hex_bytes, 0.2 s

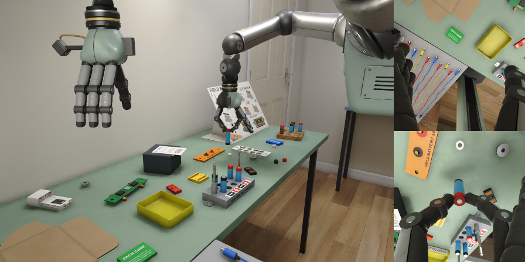R 121 282 1038, 0 100 1, 99 1 -15, 13, tips 0 -16 144, 23 87 141, 0 14 146, -23 87 141. L -165 103 523, 0 100 0, 13 0 99, 126, tips 0 76 145, 23 -74 147, 0 -74 147, -23 -74 147. Base. Camera 428, 0 27 96, 100 1 0

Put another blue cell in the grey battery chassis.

5AC7E57DD7F880C863FFF8008008008008008008008008008008008008027FA802800800800000800800800800800800800800800800800800800800800
